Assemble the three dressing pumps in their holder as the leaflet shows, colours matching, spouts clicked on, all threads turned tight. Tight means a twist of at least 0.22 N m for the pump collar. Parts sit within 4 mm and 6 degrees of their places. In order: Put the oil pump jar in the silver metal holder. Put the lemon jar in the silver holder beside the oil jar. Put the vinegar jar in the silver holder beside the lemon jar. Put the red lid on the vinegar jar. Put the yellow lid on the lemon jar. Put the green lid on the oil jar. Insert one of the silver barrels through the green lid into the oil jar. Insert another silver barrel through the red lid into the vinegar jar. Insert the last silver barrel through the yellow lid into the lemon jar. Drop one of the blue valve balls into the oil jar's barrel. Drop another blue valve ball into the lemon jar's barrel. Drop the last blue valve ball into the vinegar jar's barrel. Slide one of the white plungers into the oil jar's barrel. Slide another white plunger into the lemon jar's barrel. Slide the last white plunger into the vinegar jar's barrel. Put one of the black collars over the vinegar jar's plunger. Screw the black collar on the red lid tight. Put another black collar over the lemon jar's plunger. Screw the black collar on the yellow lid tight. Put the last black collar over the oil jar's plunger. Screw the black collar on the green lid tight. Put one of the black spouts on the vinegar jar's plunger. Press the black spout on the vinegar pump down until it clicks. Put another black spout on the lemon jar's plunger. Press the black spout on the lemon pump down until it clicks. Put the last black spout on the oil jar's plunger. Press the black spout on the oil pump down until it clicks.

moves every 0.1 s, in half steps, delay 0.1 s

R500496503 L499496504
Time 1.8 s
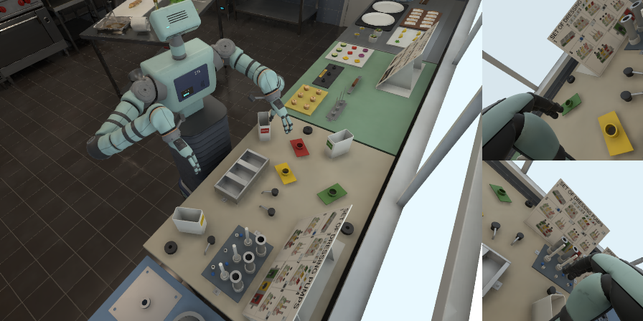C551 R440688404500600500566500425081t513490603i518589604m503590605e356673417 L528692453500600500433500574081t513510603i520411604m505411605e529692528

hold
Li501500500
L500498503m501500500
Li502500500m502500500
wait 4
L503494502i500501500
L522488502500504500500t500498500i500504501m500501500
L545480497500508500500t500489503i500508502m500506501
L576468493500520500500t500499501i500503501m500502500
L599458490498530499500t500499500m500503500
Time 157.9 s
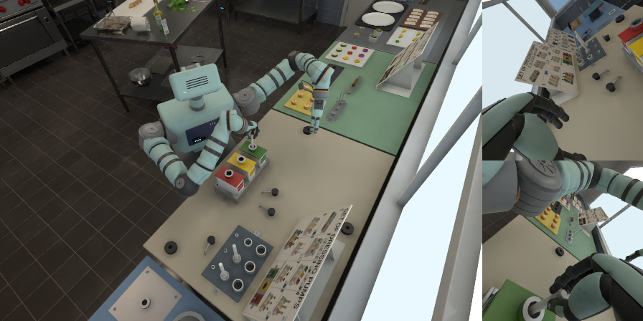C551 R498707451506600504580493560005t513530604i520546605m505548605e435703390 L562692450500600500514500599046t513490604i520432606m505432605e554670541

R497522503499500502500e497520501
R497510503
hold
hold
hold
Rt500503499i499499500m500498499
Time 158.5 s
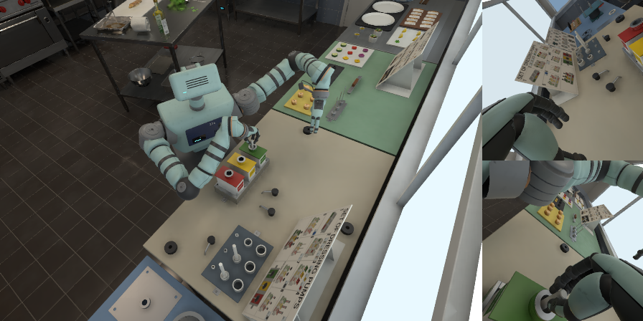C551 R498713451505600504580494560005t512530604i521546605m505548605e434708390 L562692450500600500514500599046t513490604i520432606m505432605e554670541

R497498501t500501500i500499500m500499500
R497496501t500499500i500501500m500501500
R497494501t500498500i500502500m500502500
R497494501t500498500i500503500m500503500
R496494500t500497500i500503500m500503500
Rt500492500i500510500m500508500
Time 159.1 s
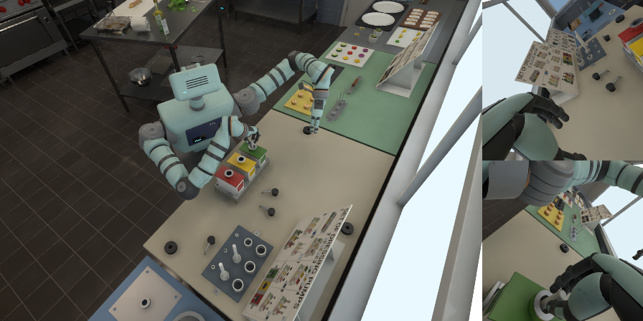C551 R498713451505600504580494560010t512527604i520548605m505551605e434708390 L562692450500600500514500599046t513490604i520432606m505432605e554670541

Ri500511500m500508500
hold
hold
R497474501
R497450497t500498500i500501500m500502500
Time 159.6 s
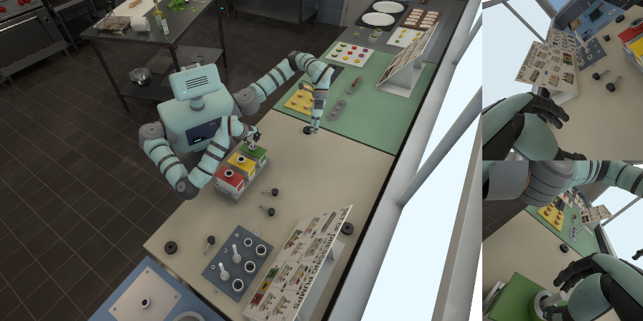C551 R498713451505600504580494560027t512520604i520559605m505559605e434708390 L562692450500600500514500599046t513490604i520432606m505432605e554670541

R493444466500506500500
R486450431500510500500m500501500e467474475
R481474403498512499500e451500468
R478502384499512502500e440520468
R476516377499512502500e436528471
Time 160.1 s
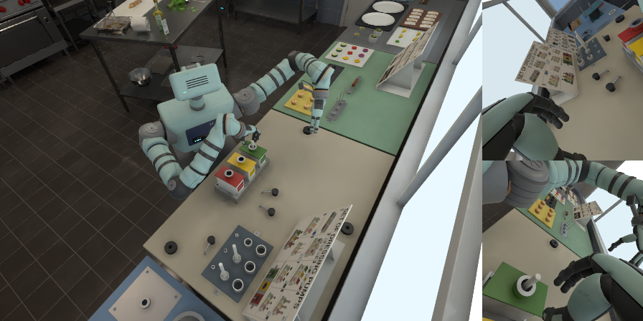C551 R495702434505600503584494554030t512518604i521560605m505561605e424702383 L562692450500600500514500599046t513490604i520432606m505432605e554670541

R476518377497514501500e440526477
R478518378497516503500e447522482
R478516378497516503500e452516486
R478512378497516501500e459510489
R477508375497518503500e467506490
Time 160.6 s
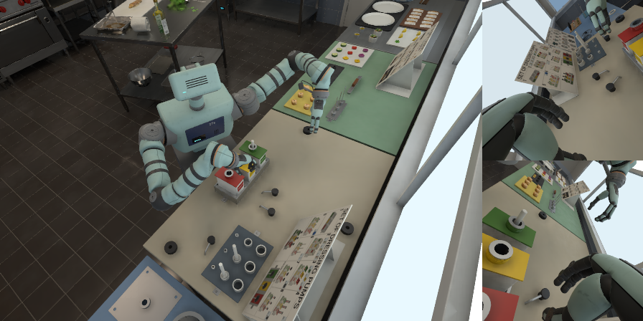C551 R490707399503600502591496542030t512518604i521560605m505561605e409707378 L562692450500600500514500599046t513490604i520432606m505432605e554670541

R477506375498520504500
R477506375498520504500
R477502375497518503500
R478502378497518501500
R479504387497516501500
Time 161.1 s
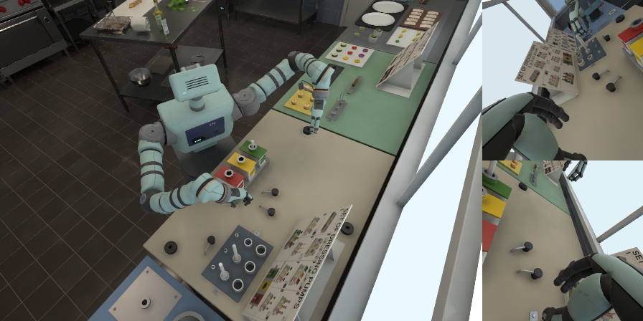C551 R484709364501600502597499526030t512518604i521560605m505561605e405704376 L562692450500600500514500599046t513490604i520432606m505432605e554670541

R481504396496512500500
R485502413496508500500
R488500432497506501500
R491500450
R492500468
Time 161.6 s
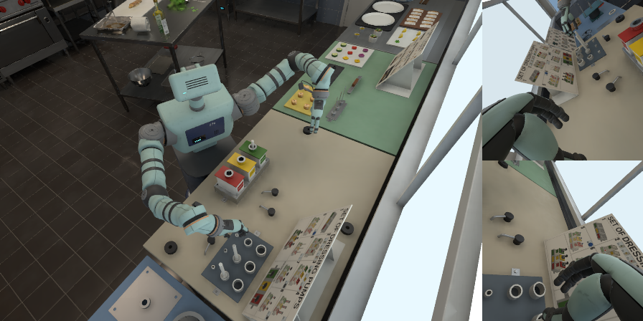C551 R480710339501600502599499517030t512518604i521560605m505561605e410697377 L562692450500600500514500599046t513490604i520432606m505432605e554670541

R494500484
R497498497497502501500
hold
hold
R497510503498500499500t501503500i499497500m500497500
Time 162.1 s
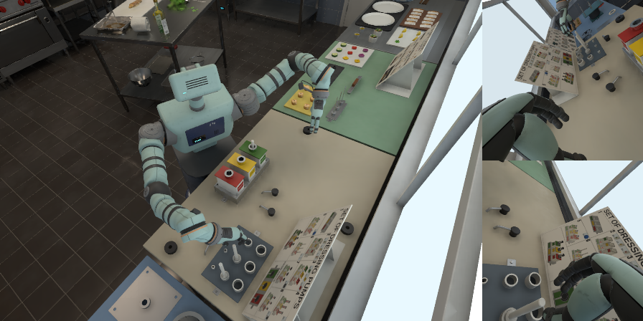C551 R479710336500600500599500516030t512518604i521560605m505561605e411696378 L562692450500600500514500599046t513490604i520432606m505432605e554670541

R496522505t501505500i499495500m500495500
R498532504t501503500i500498500m500499500
R498538504t500506499i500497499m500498499
R498532504t500499500i500499500m500499500
R497522503t500503500i500497500m500497500
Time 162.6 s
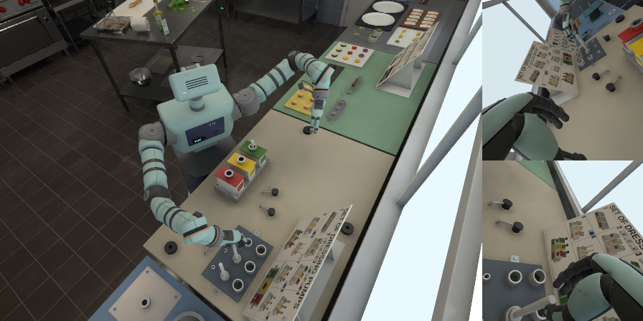C551 R480718336500600500599500516022t513523604i520557605m505558605e409702377 L562692450500600500514500599046t513490604i520432606m505432605e554670541

R497512503t500506499i500496499m500496499
Rt500501500i500499500m500499500
Rt500498500i500502500
hold
Rt500501500i500498500m500498500
Rt500503500i500496500m500496500
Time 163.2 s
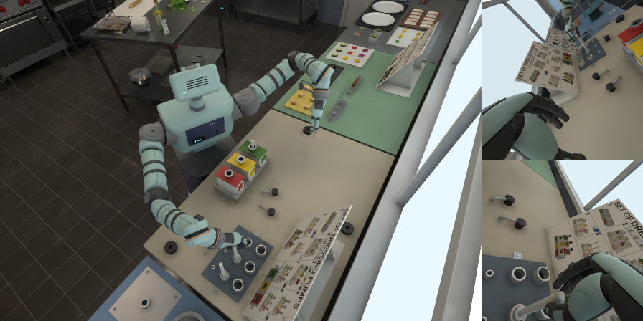C551 R480721336500600500599500516019t513524604i520555605m505555605e409704377 L562692450500600500514500599046t513490604i520432606m505432605e554670541

R497498501m500496500
R497500501t500503500i500496500m500496500
R495500502i500496500m500496500
Rt500503500i500496500m500496500
Ri500496500m500495500
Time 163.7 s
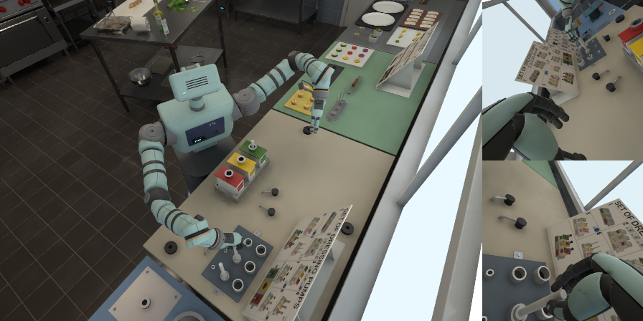C551 R479722336500600500599500516008t513528604i520549605m505548605e409705377 L562692450500600500514500599046t513490604i520432606m505432605e554670541

Rt500498500i500495500m500497500
Rt500501500i500499500m500499500
R497494501t500506499i499499499m500499499
R497474501t501510497m500498498
R498450506t500506498
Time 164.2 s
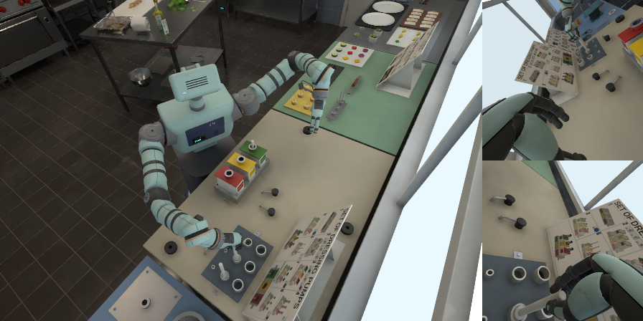C551 R479721336500600500599500516006t513528604i520547605m506547605e409704377 L562692450500600500514500599046t513490604i520432606m505432605e554670541

R496422514499496497500t500505499i500497499
R496402524500490496500m499496499
R496398544501484494500
R495404563503482493500
R494418580504480491500t500506498i499497499
